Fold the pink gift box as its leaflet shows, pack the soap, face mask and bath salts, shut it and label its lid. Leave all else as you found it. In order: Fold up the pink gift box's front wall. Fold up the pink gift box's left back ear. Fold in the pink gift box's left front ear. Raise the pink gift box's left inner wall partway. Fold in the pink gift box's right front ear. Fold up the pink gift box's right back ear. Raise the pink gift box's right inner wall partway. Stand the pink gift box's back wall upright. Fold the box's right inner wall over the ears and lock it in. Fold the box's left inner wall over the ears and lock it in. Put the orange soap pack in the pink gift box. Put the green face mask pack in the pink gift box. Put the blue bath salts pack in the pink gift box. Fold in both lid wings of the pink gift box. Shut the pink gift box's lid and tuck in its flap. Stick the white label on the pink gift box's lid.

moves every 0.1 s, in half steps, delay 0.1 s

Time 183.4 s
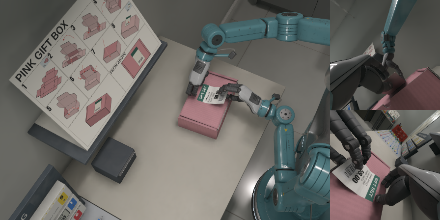C562 R513824441494600503445499416033t516522625i521570626m504570625e595785477 L537819431419547536543588481018t515470624i521437625m504437625e583828336

Rt497501500
R496506504t497502500 L496500502
hold
Rt496503499
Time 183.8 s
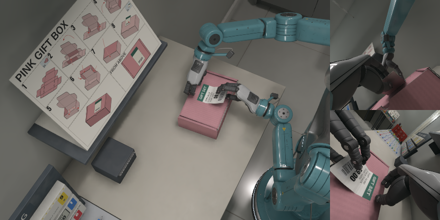C562 R511824442494600503445499416033t516522625i521569626m504570625e593784477 L536819432419547536543588481018t515470624i521437625m504437625e583828337

L500502500t500499500i501501500m500501500
Rt497503499 L508504494t500497499i500503499
R500508502t499503500 L514504491t500499500i500502500
R502510502t500502500 L518504489t500498500i500502500e502502490
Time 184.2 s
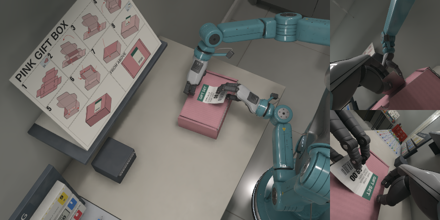C562 R511824442494600502445499416030t513524624i521569625m504570625e593784476 L536819432419547536543588481016t515469624i521438625m504437625e583828337

R502510500 L518504489t501491498i500506498m500503499
Rt501501500 Lt500500501i500501500m500501500
L502502498t500498500i500502500
Rt502502500 Lt500494498i500504499m500502499
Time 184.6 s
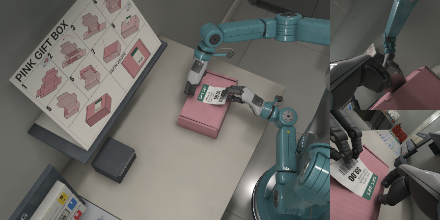C562 R511824441493600503445498416030t512524624i521569625m504570625e594785477 L540820429419547536543588481008t516463623i521442624m504439624e584828335

Rt503502500 Lt500498501i500502501m500504501
Lt500498501i500503501
Rt504502500 Lm500503501
Lt500497500i500505500m500505500
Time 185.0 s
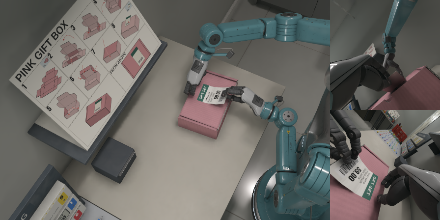C562 R511824442493600503445499416030t513524624i521569625m504570625e594785477 L540820429419547536543588481005t515462624i521443625m504442625e584828335

Rt504502500 Lt500495500i500505500m500506500
Rt505502500
Lt500496499i500504498m500501499
Ri500501500 Lt501487494i499510495m501503497
